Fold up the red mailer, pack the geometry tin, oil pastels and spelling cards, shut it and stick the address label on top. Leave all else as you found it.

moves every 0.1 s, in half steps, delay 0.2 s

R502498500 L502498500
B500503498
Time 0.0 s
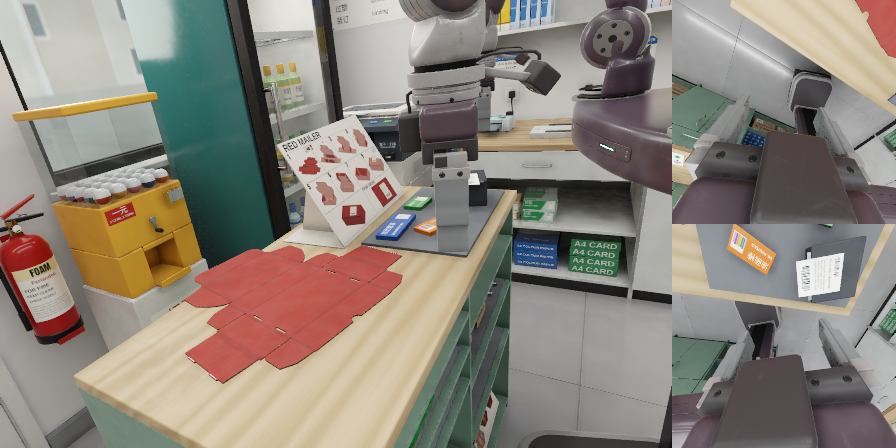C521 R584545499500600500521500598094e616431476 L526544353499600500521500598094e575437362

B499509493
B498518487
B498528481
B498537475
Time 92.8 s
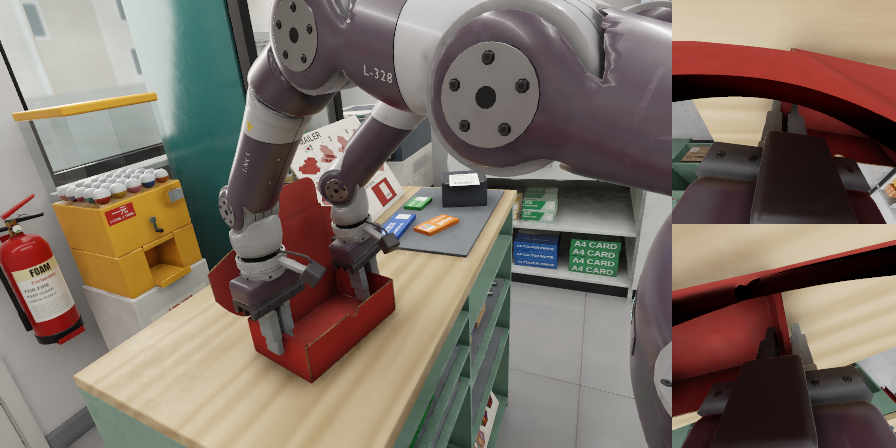C521 R504600417509599510566486574021e548501389 L468597380500600500567500574011e503492343

R504504503504500497491
R504504501504500497491
R504504501505498495491
hold
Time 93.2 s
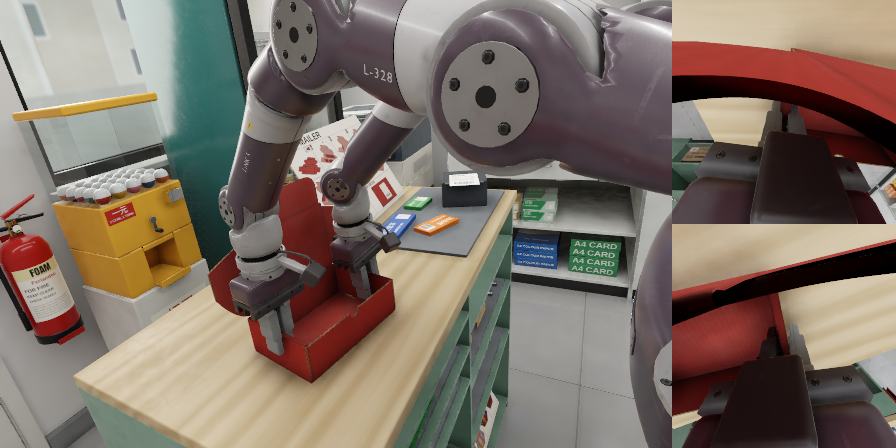C521 R504600418508599510567487574017e549501390 L468597380500600500567500574011e503492343

hold
R504504501505500495500
hold
hold
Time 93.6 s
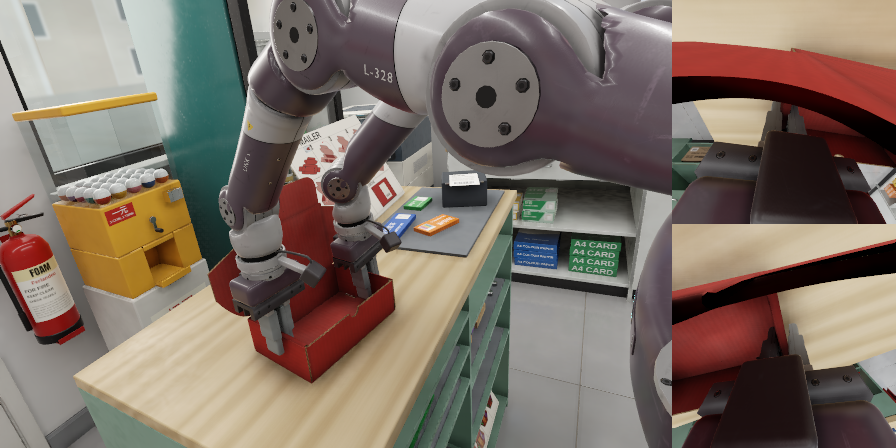C521 R504600418508599510566488574016e549501390 L468597380500600500567500574011e503492343

hold
hold
hold
R504508501507498495506
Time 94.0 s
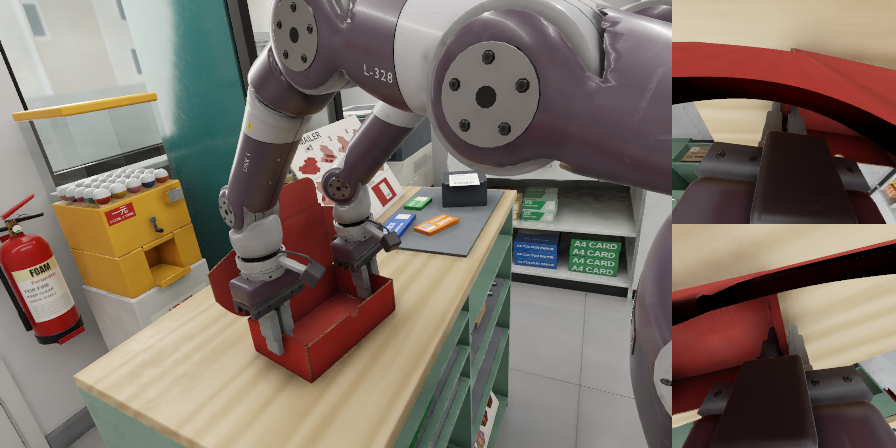C521 R504600418508599509567488574015e549501390 L468597380500600500567500574011e503492343

R504510501
R502510500505498495515
R497504506507488495500
R490488511508474497513
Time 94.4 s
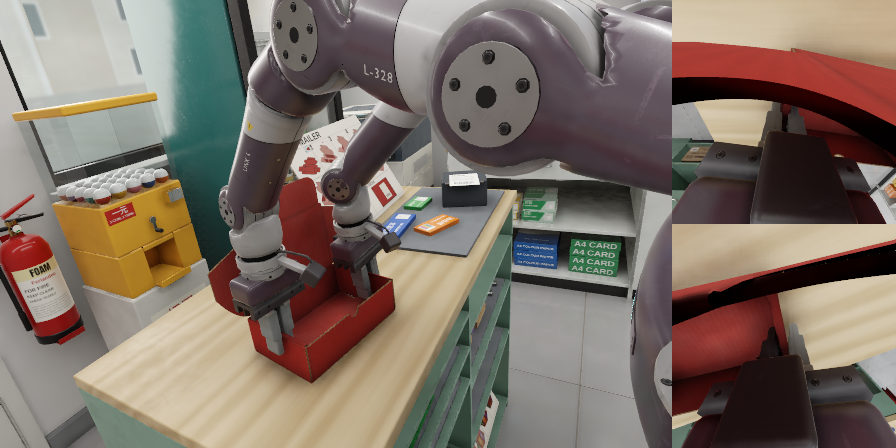C521 R504600418509599510566487574016e549501390 L468597380500600500567500574011e503492343

R491476509515452494500
R494470503524432489517
R492468503528424490500
R489466505529422492513
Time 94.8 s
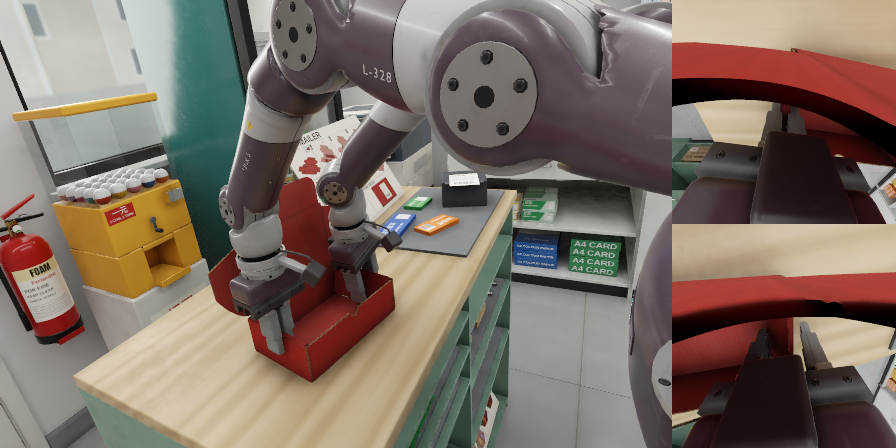C521 R502599419509598518549480585044e548501388 L468597380500600500567500574011e503492343

R487468504531422494500
R486474498527424496497
R487486492519430494500
R491500489511440491500
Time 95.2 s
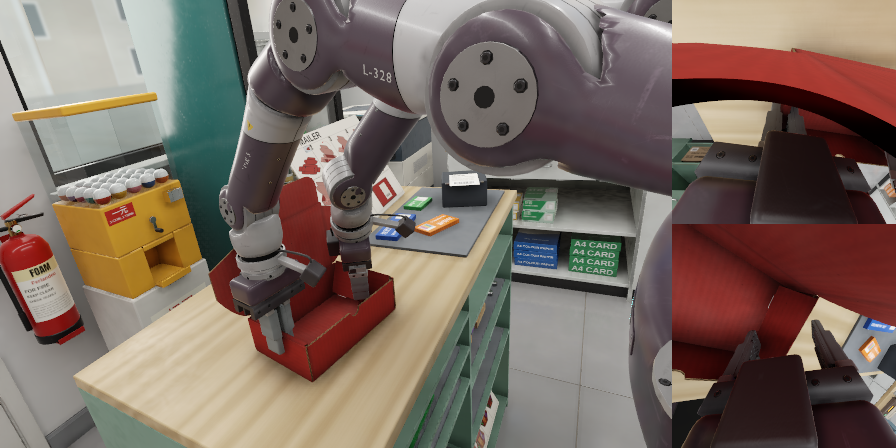C521 R500592420497591542494458591075e549492381 L468597380500600500567500574011e503492343

R497512492505464495500
R502518498502486498500e491508505 Le498506500
R504518503
R504522503
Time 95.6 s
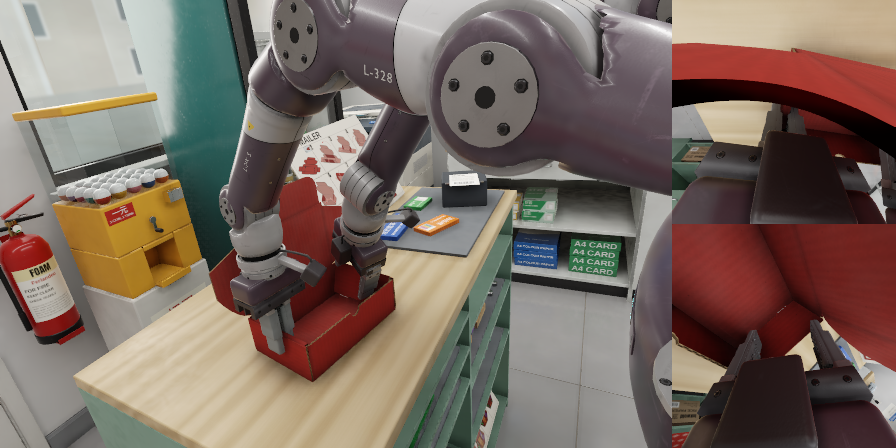C521 R497592418482587546456451575072e550489379 L468597380500600500567500574011e503492343

R504522503
hold
hold
R506516503494502497500
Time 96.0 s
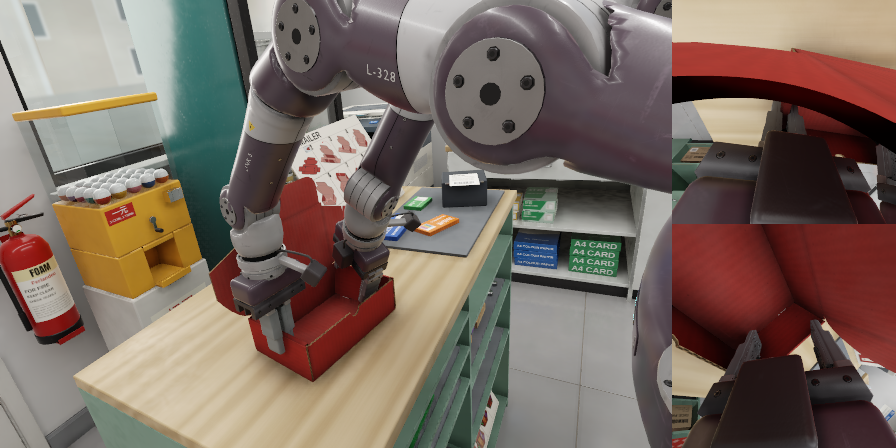C521 R497593418480586548455449573072e549489379 L468597380500600500567500574011e503492343

R506516503
hold
hold
hold
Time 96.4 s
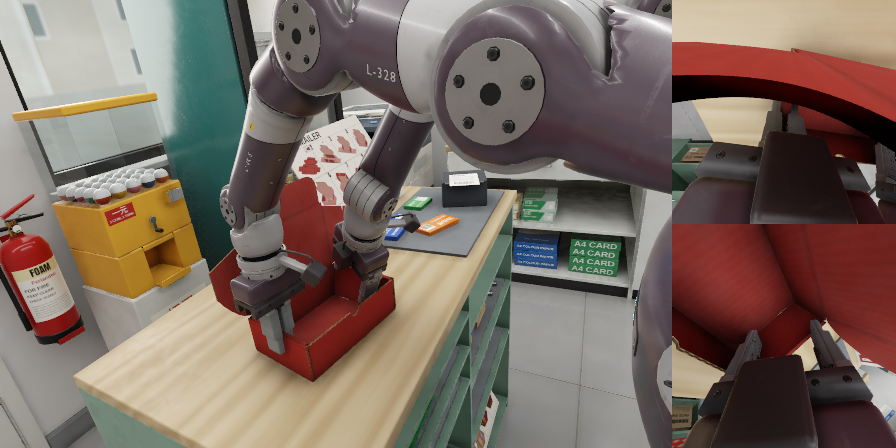C521 R497593418480586548455449574072e549490379 L468597380500600500567500574011e503492343

R504516501
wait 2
R506512503494498497500
R507508505494496497500
R509504505494492497500
R509502505496488497500
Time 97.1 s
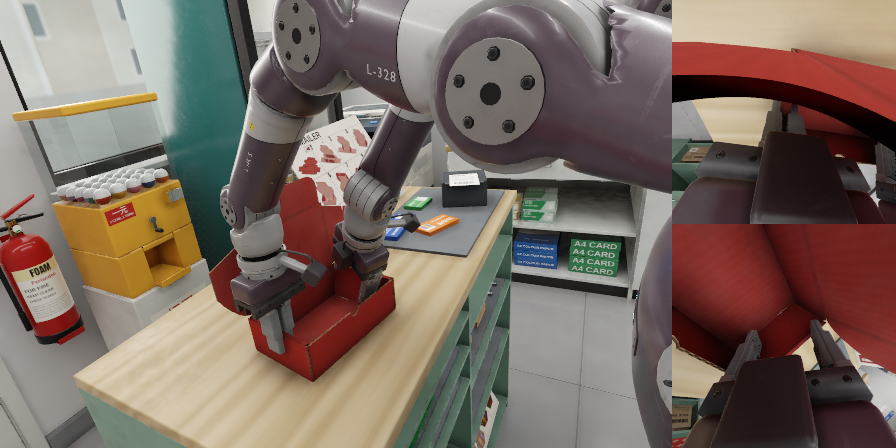C521 R497593418480586547455449573072e549489379 L468597380500600500567500574011e503492343

R509500505498488498500
R509502505498490498500
R509502505
hold
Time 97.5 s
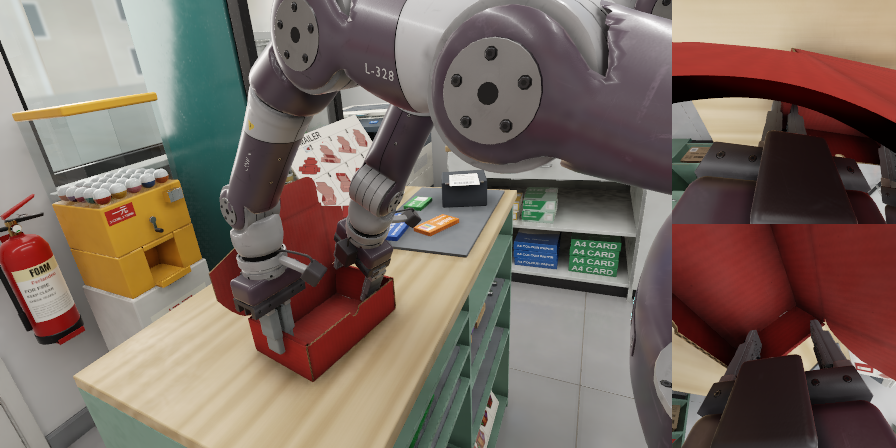C521 R497592418477587544448451570072e550487380 L468597380500600500567500574011e503492343

hold
R507506505
R507508505500504498500
R507512505500506498500
R505516505500508498500
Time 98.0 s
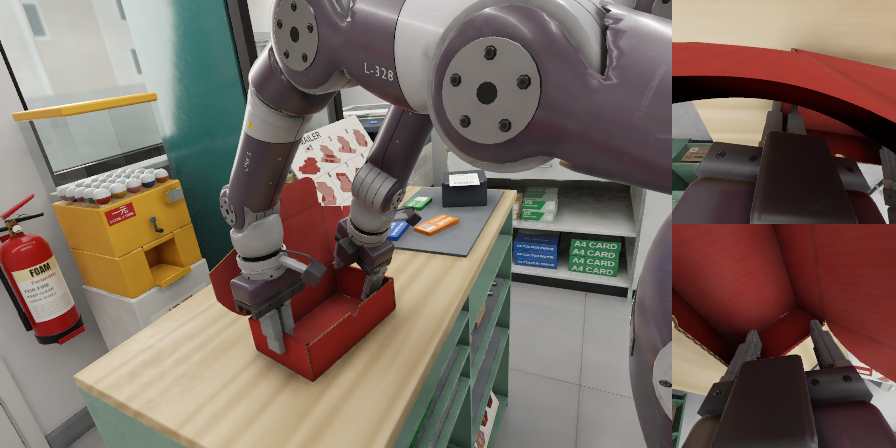C521 R497592418476587543447451569072e551487380 L468597380500600500567500574011e503492343

R506518503500512498500
R506522503498514498500
R506524503496514497500
R506524503496512497500
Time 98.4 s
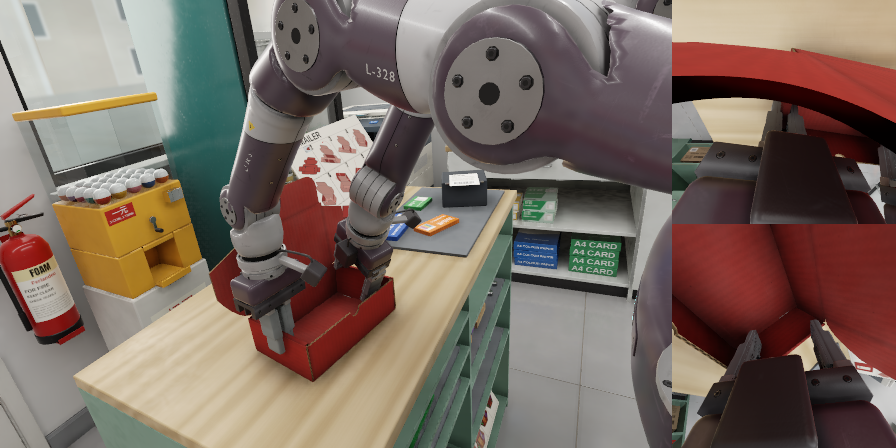C521 R497593418477586546450450570072e550488380 L468597380500600500567500574011e503492343

R506526503494510497500
R508526503
hold
hold
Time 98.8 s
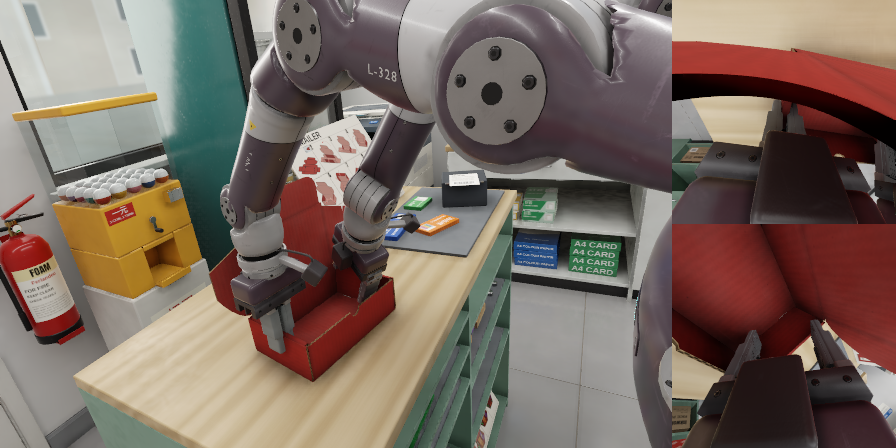C521 R497593418480585549456448573073e549490378 L468597381500600501567500574010e503492343

R512516504491492495500
R513506506491484495500
R513502506492484497500
R511500506494486497500
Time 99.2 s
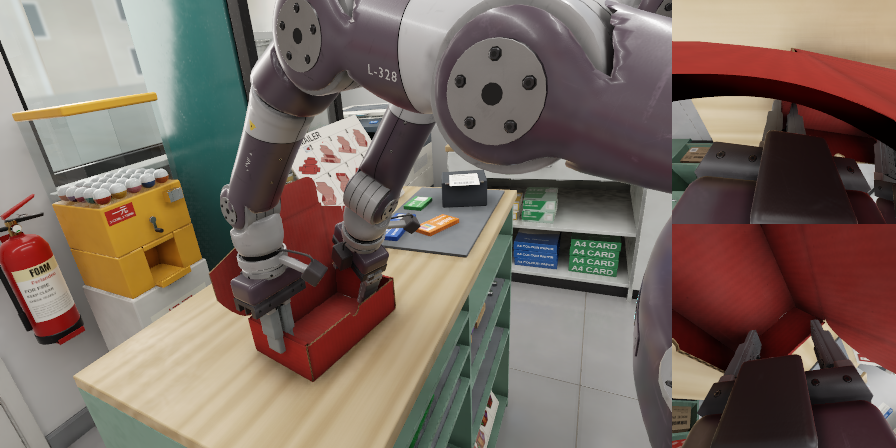C521 R497593418479585548454448572072e549489379 L468597381500600501567500574009e503492343

R511500506497488496500
R511500506497490496500
R511500506498492498500
R509502505500494498500
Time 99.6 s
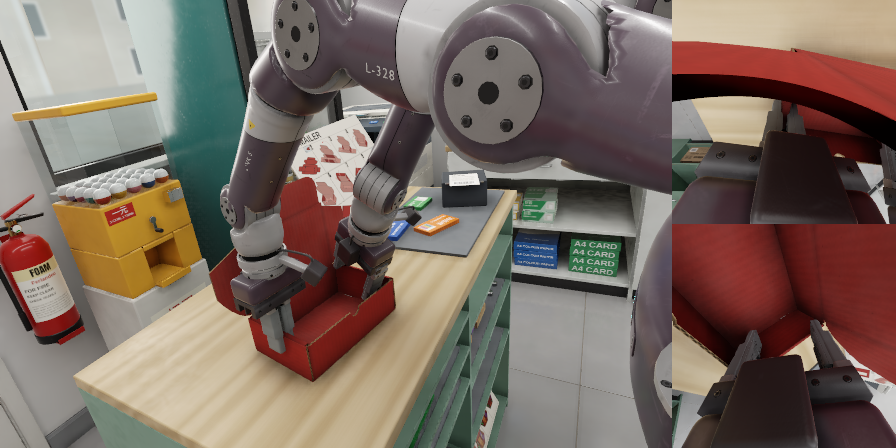C521 R498592419475587543444451567072e551487381 L468597381500600501567500574009e504492343

hold
hold
R509504505
R509508505
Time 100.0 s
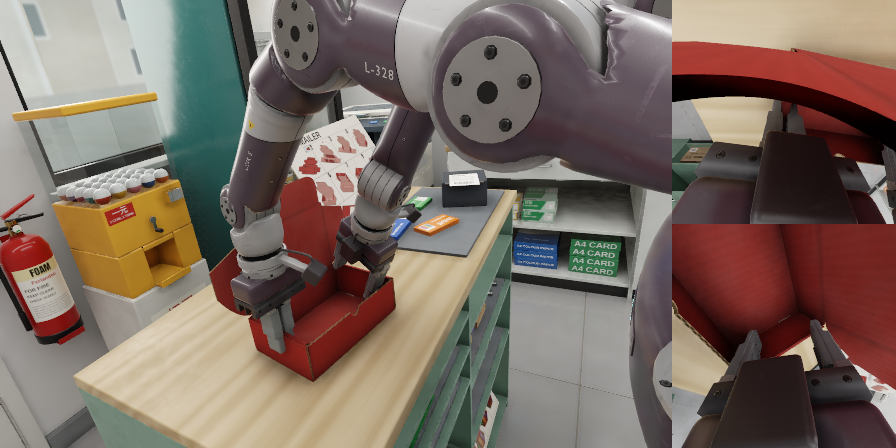C521 R498592419472587540441452565072e552486382 L468597381500600501567500574009e504491343

R509512505
R509516505501504496500
R509520505501506496500
R509522505500506498500
R509522505500508498500
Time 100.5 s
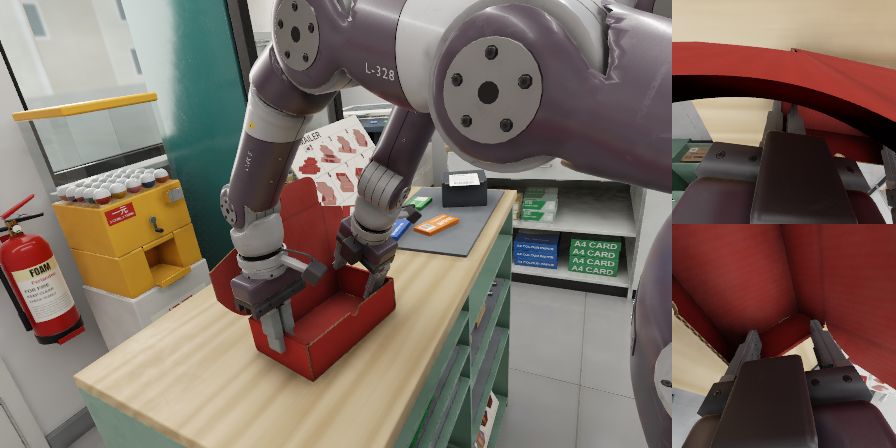C521 R498592419473587540441452565072e552486382 L468597381500600501567500574009e503492343

R509524505
R509522505495508495500
R509522505495506495500
hold
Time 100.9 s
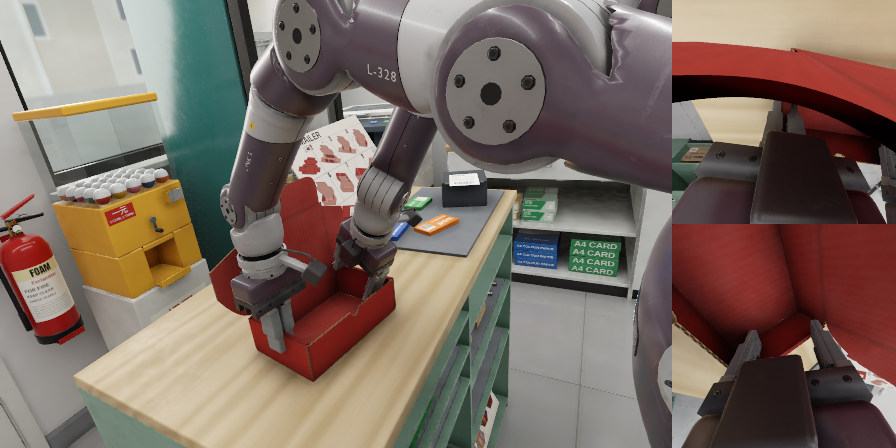C521 R498593419473586544444449565072e551488381 L468597381500600501567500574009e503492343

hold
R508518503494508497500
R504512501494512497500
R502508498494514497500
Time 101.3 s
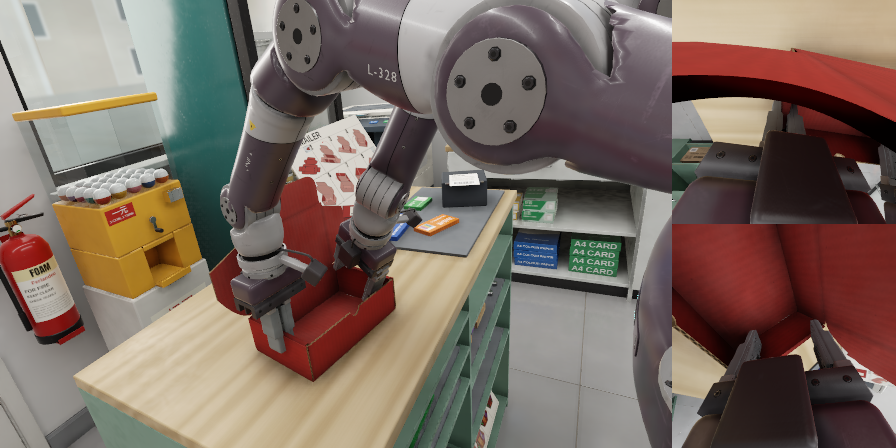C521 R497593419474586544445449566072e551488380 L468597381500600501567500574009e503492343

R503504496494516497500
R503504496496512497500
R503504496496508499500
hold
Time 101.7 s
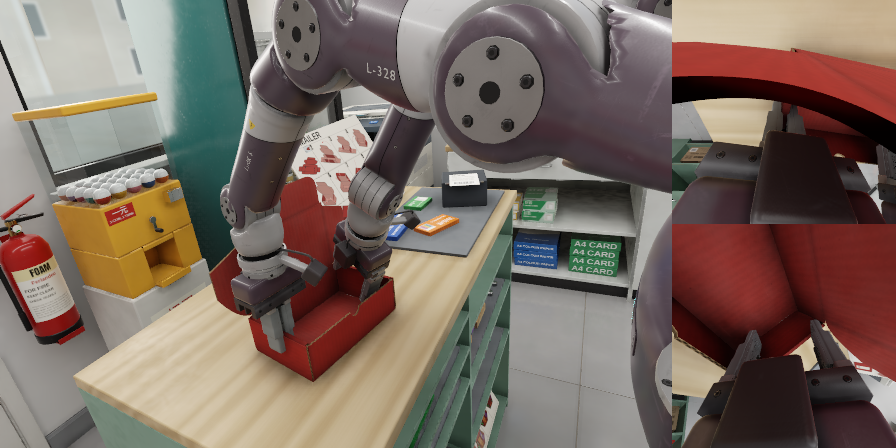C521 R497593418478586546450450571072e550488379 L468597381500600501567500574009e503492343

hold
B500499501
B503493510
B508482526
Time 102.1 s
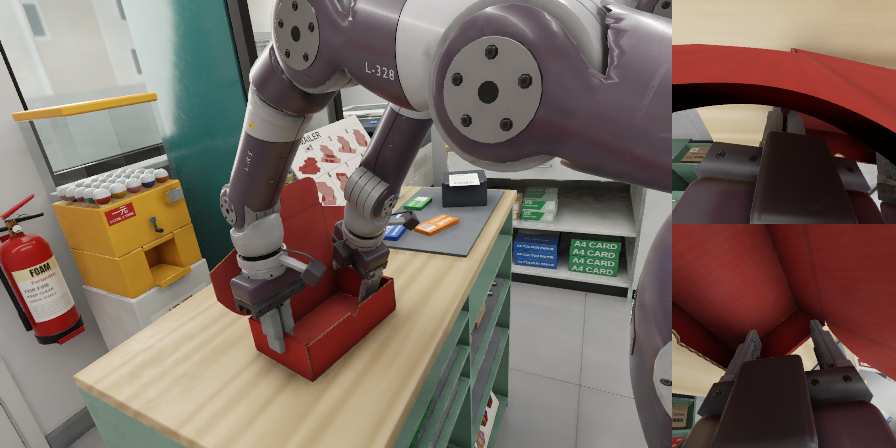C521 R497593418479587545452450572072e549489379 L468597381500600500567500574009e503492343

B514470543
R505504509498502500500 B518461555
B520457561
B520457561
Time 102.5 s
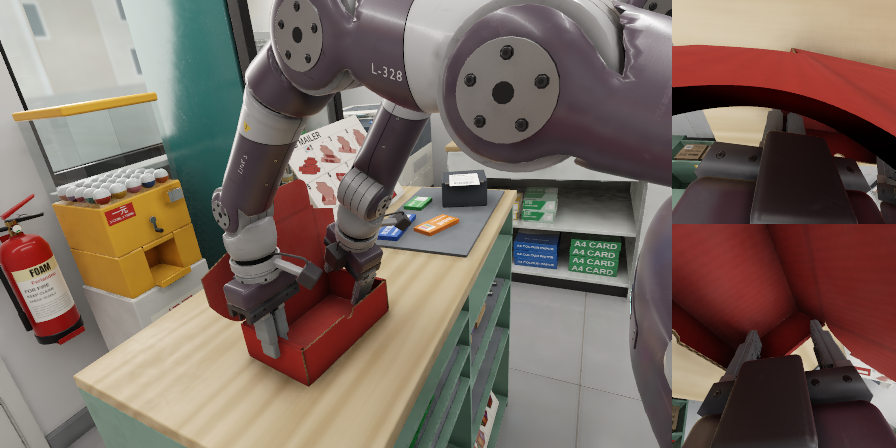C521 R492593417476587544447451569072e547489383 L466597377500600501562500579009e504492344

B518461556
B514470545
B509481528
B504492511
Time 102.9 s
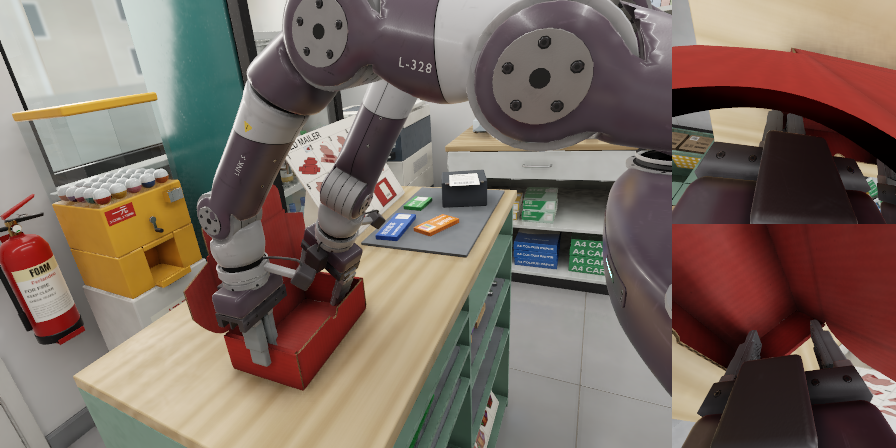C521 R481593417469587539436451558072e541489392 L462597374500600500547500588009e505492345

B501498502
B500500501
B500499503
B501497504
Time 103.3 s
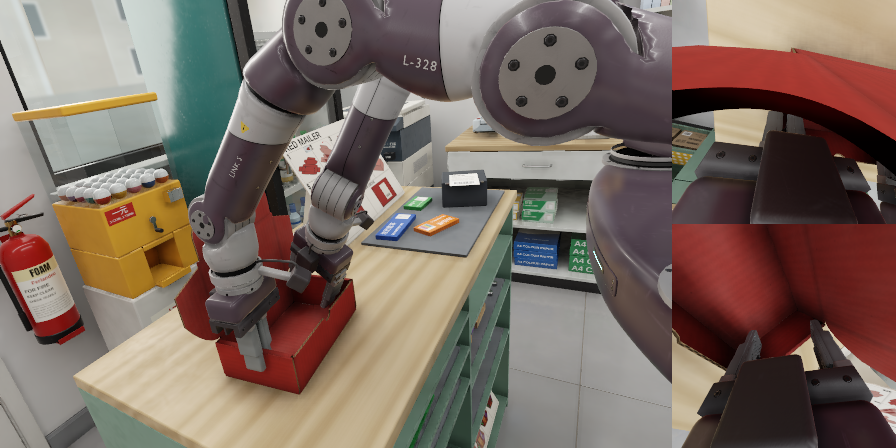C521 R477593415467587537433450555072e539488394 L461597371500600500542500591009e506491346

B502496505
B502495507
B502494508
B502494508
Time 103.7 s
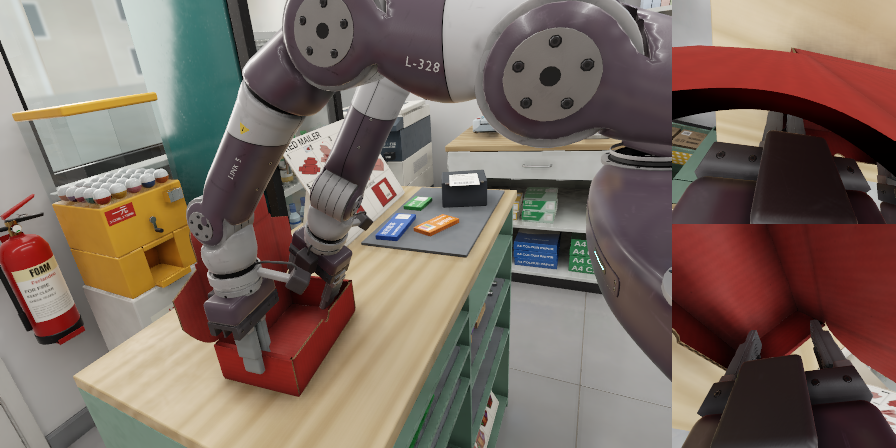C521 R476593415466587537432451554072e538489394 L461597370500600500541500591009e506492346

B503493509
B503492511
B504492512
B504492512
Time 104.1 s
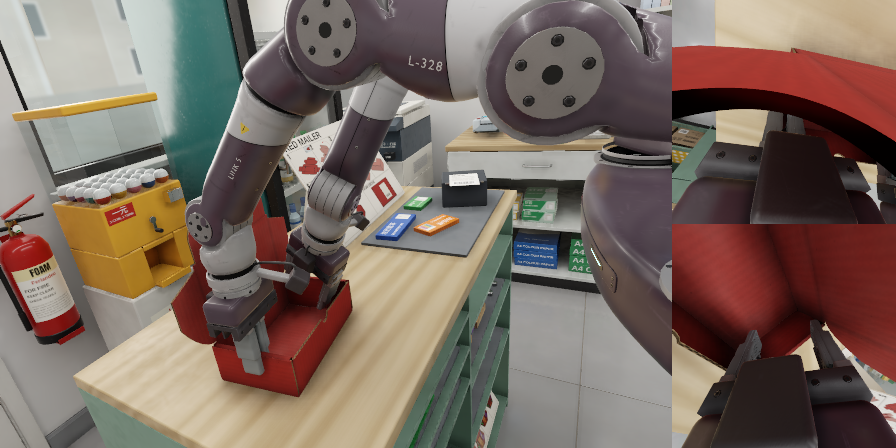C521 R475593414465587536431450552072e537489395 L460597370500600500538500592009e506492346

B504491512
B504491513
B504491513
B504490514
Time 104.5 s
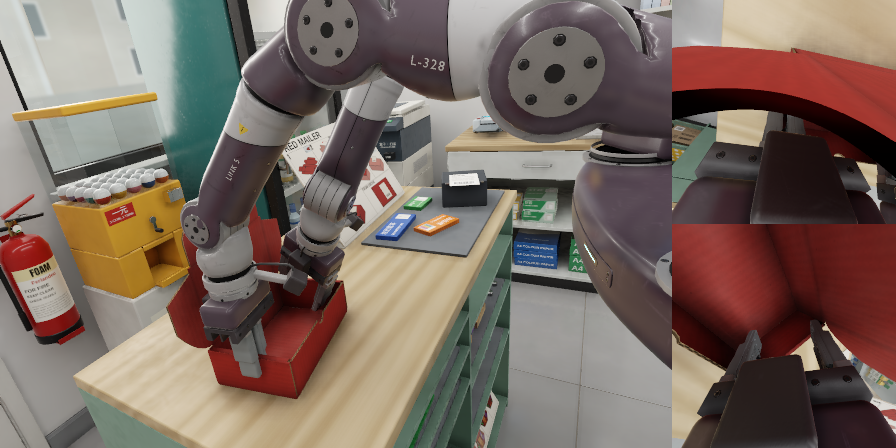C521 R472593414464587535429450550072e535489397 L459597368500600500535500594009e506492346

B504490514
B504490514
B504490514
B504490514
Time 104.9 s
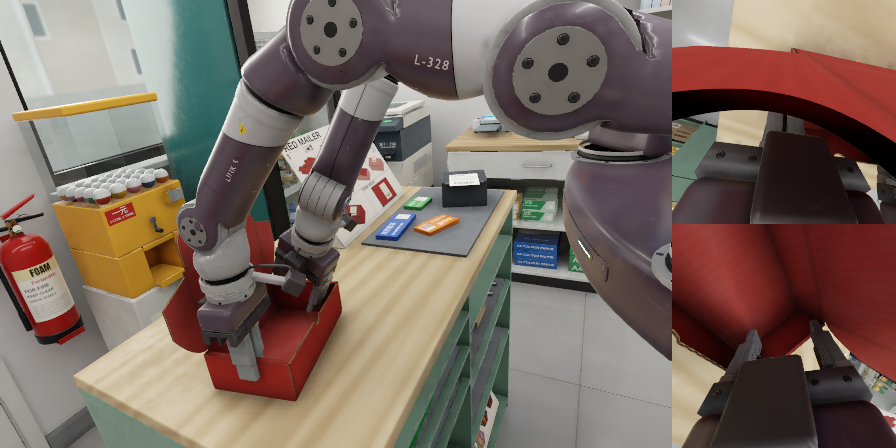C521 R470593413463587533427450547072e533489398 L459597367500600500531500595009e506492347

B504491513
B504491513
B504491513
B504491512
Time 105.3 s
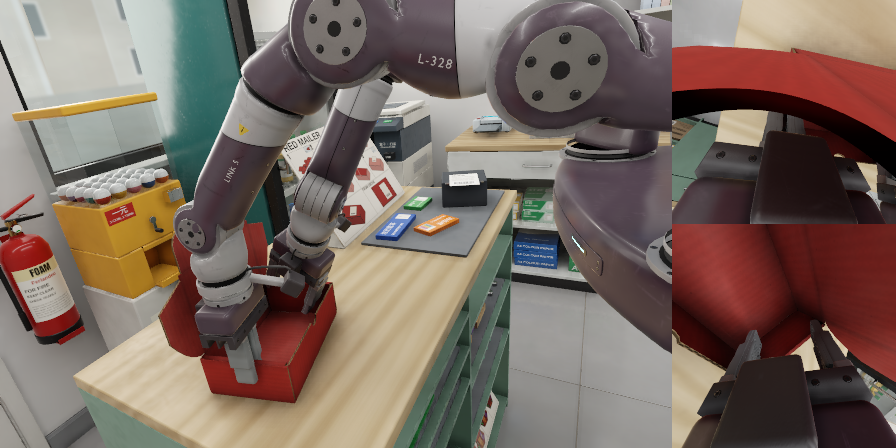C521 R467593412461587532425450544072e532489400 L458597366500600500527500596009e506492347

B503492512
B503492511
B503493510
B503494509
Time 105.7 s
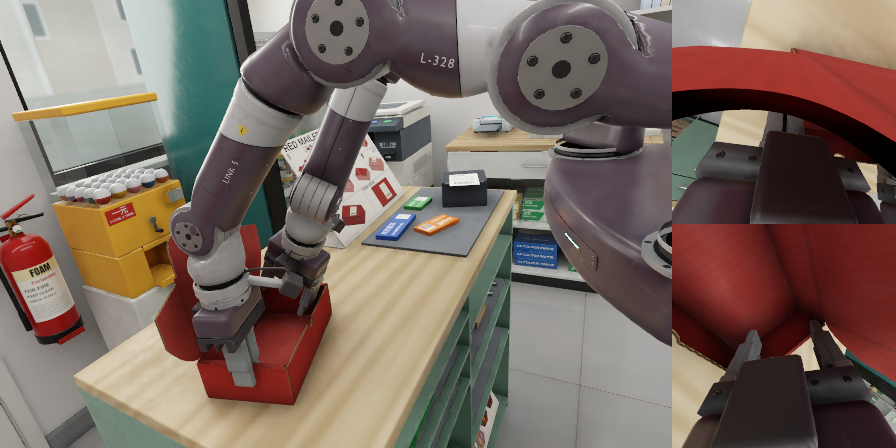C521 R465593410460587530423450541072e530489401 L458597364500600500523500597009e507492348

B502494508
B502495507
B502496506
B502496505
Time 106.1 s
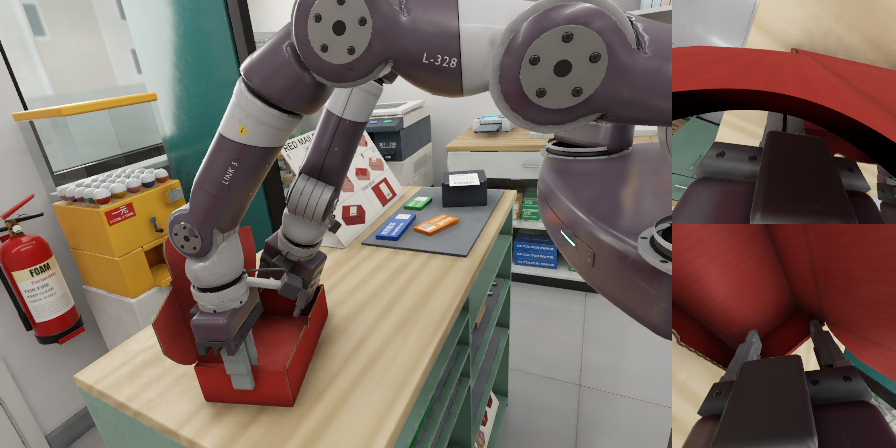C521 R463593409459587529422450539072e528489402 L457597363500600500521500598009e507492348

B501497504
hold
B500499501
hold
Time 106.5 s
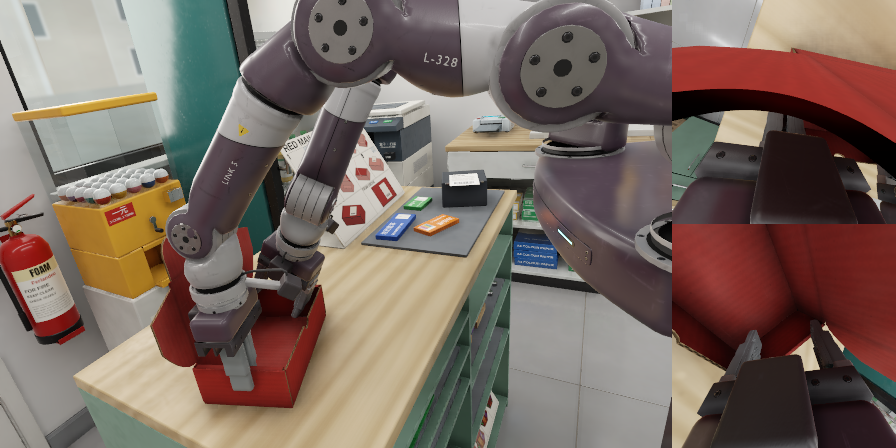C521 R463593409459587529422450538072e527489403 L457597362500600500519500598009e507492348

hold
R500500500500500500500 L500500500500500500500
hold
hold
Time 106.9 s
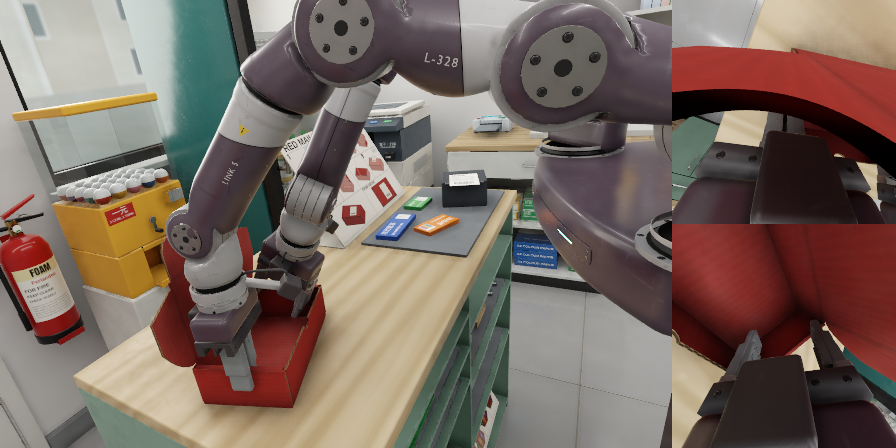C521 R462593409459587528422450537072e527489403 L457597362500600500519500598009e507492348

hold
hold
hold
hold
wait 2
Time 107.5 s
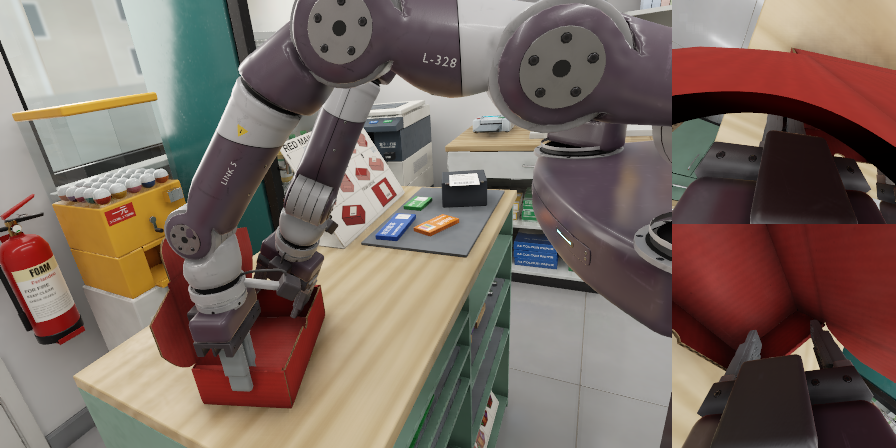C521 R462593409459586529422450537072e528488403 L457597362500600500519500598009e507491348

hold
R502498500 L502498500
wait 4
R502494500498500502500 L502498500500500500527
R502474498485500504500
R504450499473500504500 L502498500500500500531
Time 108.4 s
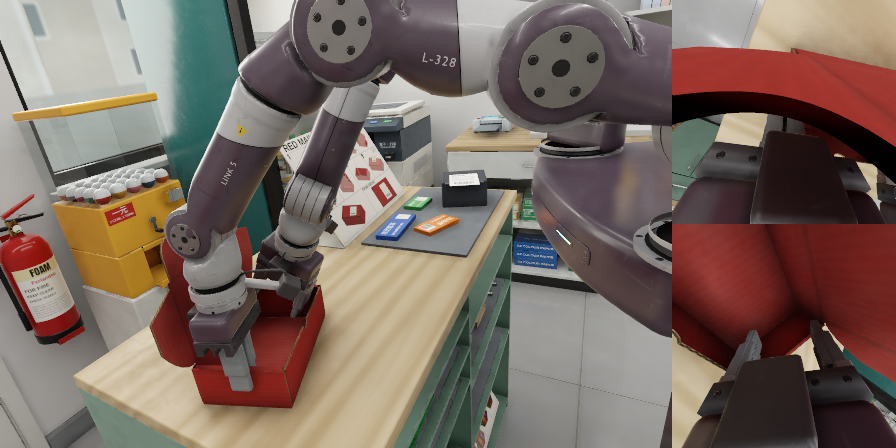C521 R462593409459587529422450537072e528488403 L457597362500600500519500598009e507491348

R511434510471500504500 L502496502
R521432525478500501503 L504486503
R543456556487498494500 L504454501
R566486583494498487500 L503424496500504502500
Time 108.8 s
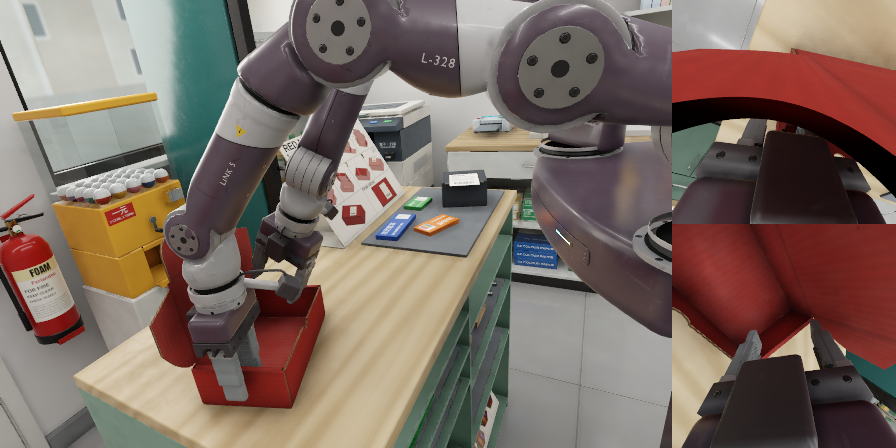C521 R463583409456589515423454545072e531479409 L457597362500600501519499598042e507491348

R576500597496498485500 L502426486500524502500
R576502597498498486500 L501444474498544502496
R574502595498498484500 L499462466497560504500
R574500595498500484503 L497472459497570504495
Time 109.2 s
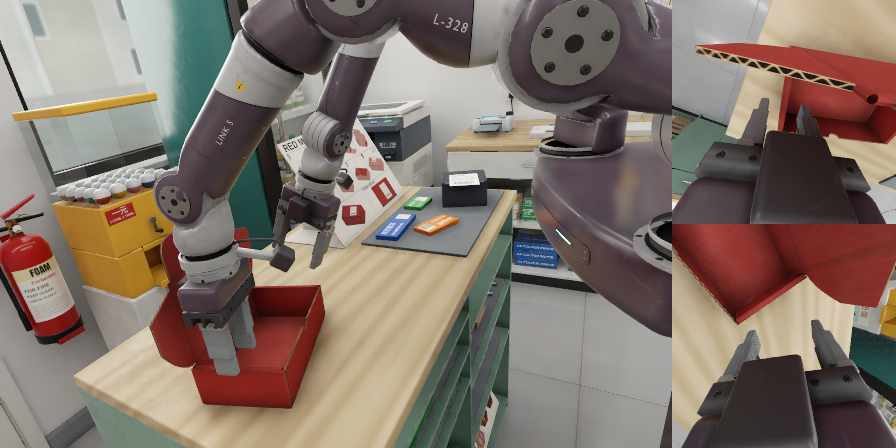C521 R474578425462592508420463547075e536468421 L457584361499600501527500596042e511482347

R576500597498500484500 L498474457497574506500
R576500597498498484500 L498474457497574506497
R576500597498498484500 L498474457497574506500
R576500597498498484503 L499476460497568506500
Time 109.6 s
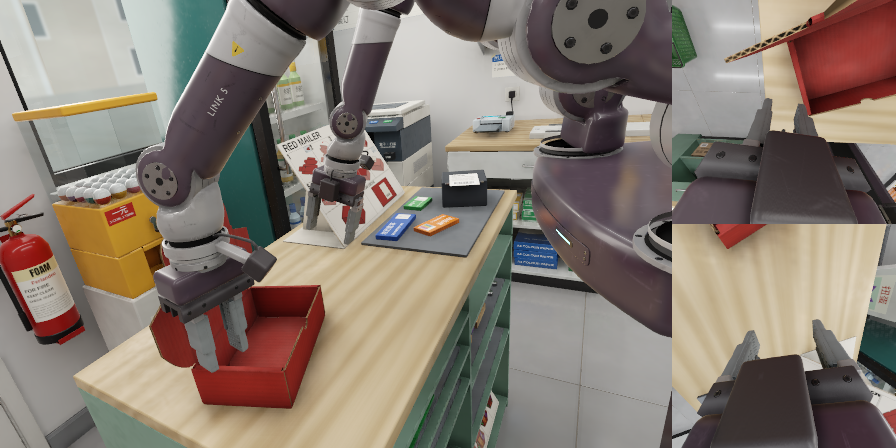C521 R490578445473596506416473547078e541464434 L456577353495600500570503572033e513476342

R576500597498498484500 L501486476498542502500
R576500597498498484500 L501494492
R576500597498500484500 L500498498500502500500
R574500597498500484503
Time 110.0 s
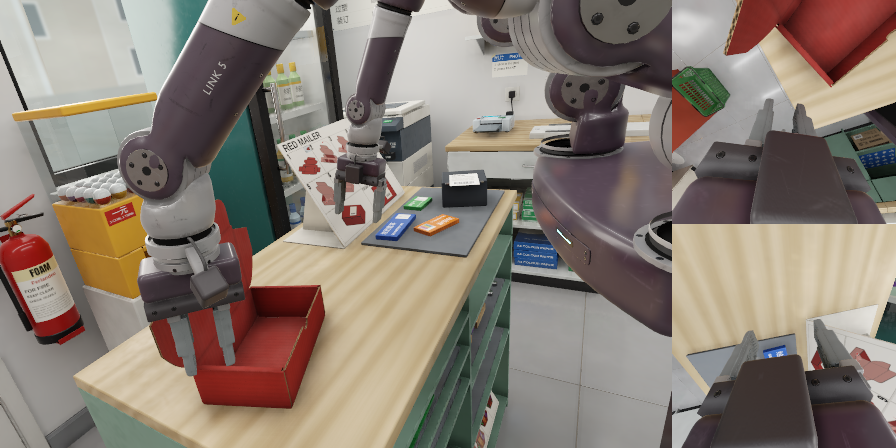C521 R505578466483599503412484545081e547463448 L455573345491600502594507533030e515472337

R574502595498498484500
R573506590498498486500
R559524570499498490500
R540538548501500494500
